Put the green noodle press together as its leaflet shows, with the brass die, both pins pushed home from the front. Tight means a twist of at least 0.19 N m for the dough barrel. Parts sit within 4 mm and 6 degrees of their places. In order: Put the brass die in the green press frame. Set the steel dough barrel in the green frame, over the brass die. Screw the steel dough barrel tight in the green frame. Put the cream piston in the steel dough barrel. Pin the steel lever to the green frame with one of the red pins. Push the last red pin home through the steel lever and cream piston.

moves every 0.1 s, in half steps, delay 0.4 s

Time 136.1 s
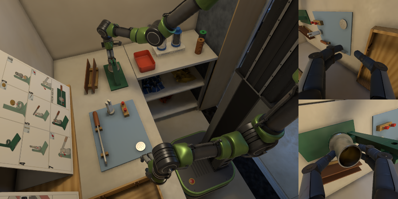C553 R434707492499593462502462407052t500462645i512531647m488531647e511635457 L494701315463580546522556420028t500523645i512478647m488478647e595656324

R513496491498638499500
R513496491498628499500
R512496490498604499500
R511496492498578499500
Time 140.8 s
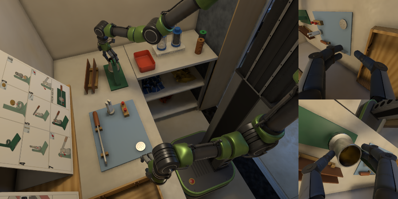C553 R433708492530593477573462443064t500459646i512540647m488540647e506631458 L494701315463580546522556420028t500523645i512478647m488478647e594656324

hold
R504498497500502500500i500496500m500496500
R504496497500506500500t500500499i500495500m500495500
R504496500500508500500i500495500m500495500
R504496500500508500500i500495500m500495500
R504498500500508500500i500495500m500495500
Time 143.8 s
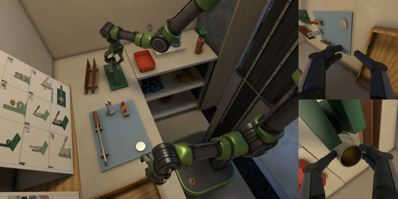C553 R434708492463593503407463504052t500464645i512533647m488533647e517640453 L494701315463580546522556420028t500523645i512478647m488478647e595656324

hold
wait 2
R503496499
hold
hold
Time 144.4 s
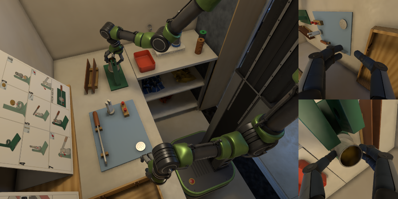C553 R434708492463593503407463504052t500464645i512533647m488533647e516640454 L494701315463580546522556420028t500523645i512478647m488478647e595656324

hold
R503496499500500500500
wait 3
R508496497499496502500t500515497i500486497m500486497
R511496496499492502500t500506499i500495499m500494499
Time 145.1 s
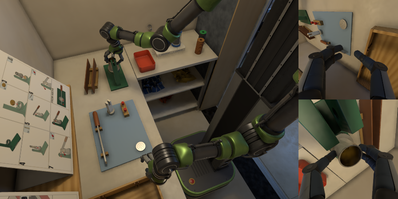C553 R434708492463593503407463505052t500463645i512532647m488532647e516639454 L494701315463580546522556420028t500523645i512478647m488478647e594656324

R511496496499480502500t500499500i500501500m500501500
R511496496499462502500t500498500i500501500m500502500
R507496499499432502500t500496500i500502500m500502500
R504496500499400502500t500495500i500502500m500502500
R503496504500376500500t500497500i500504499m500504499
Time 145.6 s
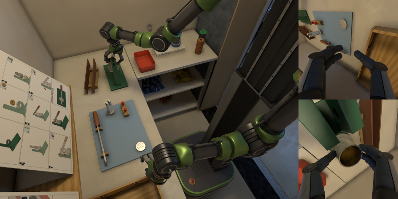C553 R434708492463593502407463503054t500463645i512534647m488534647e516640454 L494701315463580546522556420028t500523645i512478647m488478647e594656324

R500498504500360500500m500504499
R497498505500356500500t500500501m500503500
R496498504500354500500i500501500m500501500
R496498503502352501500
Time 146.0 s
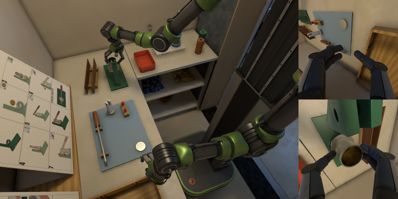C553 R435708492464593488413462469061t500459645i512537647m488538647e516639455 L494701315463580546522556420028t500523645i512478647m488478647e594656324

R496496503502352501500m500499500
R497496501502352501500
R496496498502356501500t500501500
R497498496502366501500
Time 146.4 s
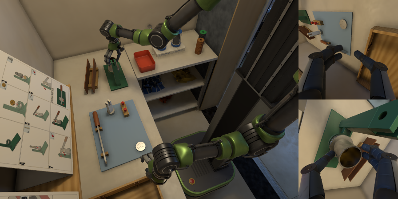C553 R434708492484592465460461417065t500458646i512540646m488541647e512635458 L494701315463580546522556420028t500523645i512478647m488478647e594656324

R497498496502380501500
R499498497502406501500t500502500
R499496497501434503500
R501496498499462502500
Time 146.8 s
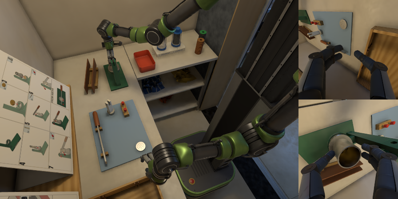C553 R434708492513592464532462413066t500458646i512540646m488540647e508632459 L494701315463580546522556420028t500523645i512478647m488478647e594656324

Rt500502499
hold
hold
Rt500502500
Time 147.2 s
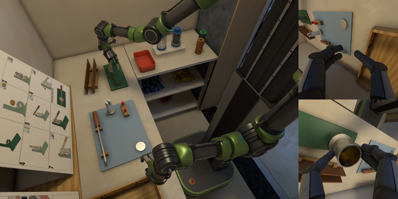C553 R433708492529593476570462440065t500458646i512540646m488540647e506631458 L494701315463580546522556420028t500523645i512478647m488478647e594656324

hold
R504498497500502500500t500500501i500495500m500495500
R505498498500504500500
R505498498500506500500i500495500m500495500
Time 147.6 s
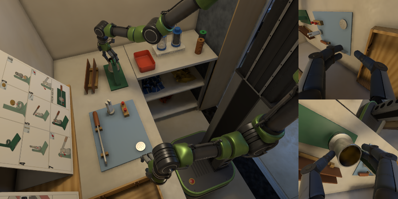C553 R433708492530593476573462443064t500459645i512540646m488540647e506631458 L494701315463580546522556420028t500523645i512478647m488478647e594656324

R505498498500508500500i500495500m500495500
R504498500500508500500i500495500m500495500
R504498500500508500500i500499500m500499500
R504498500502514501500t500506499i500497499m500497499
R504496500502524501500t500514498i500492499m500492498
R504496500500546500500t500521496i500487497m500486497
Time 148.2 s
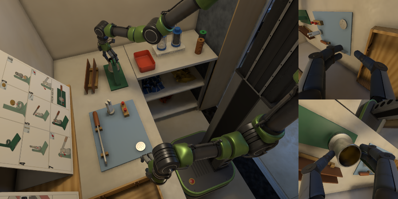C553 R433708492529593475571462441059t500458646i512534646m488534647e506631458 L494701315463580546522556420028t500523645i512478647m488478647e594656324

R506496501500576500500i500487497
R509496500500602500500t500522496i500485497m500485497
R511496501500622500500m500485497
R512496499500628500500
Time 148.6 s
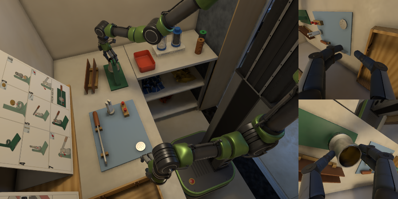C553 R434708492526593474566463435054t500460645i512532646m488532646e507632458 L494701315463580546522556420028t500523645i512478647m488478647e594656324

R512496499498626499500
R512496499499612497500
R512496499499594497500
R512496499499576497500
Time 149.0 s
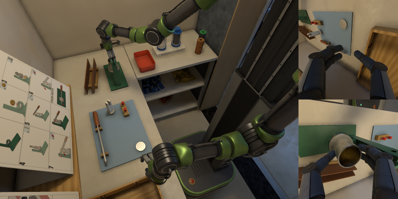C553 R434708492508593464523463410053t500461645i512531646m488531646e510634458 L494701315463580546522556420028t500523645i512478647m488478647e594656324

R511496496498564499500
R511496496498558499500
R511496496498556499500t500520496i500484496m500483496
R511496496498556499500
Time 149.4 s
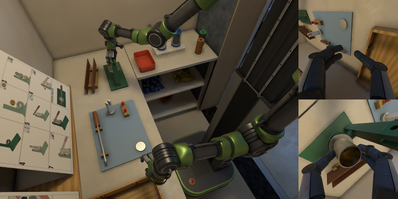C553 R434708492486593465468463413052t500462645i512531646m488531647e513636457 L494701315463580546522556420028t500523645i512478647m488478647e595656324

R511496496498554499500
R512496495498554499500
R512496495498554499500
R512496495498554499500
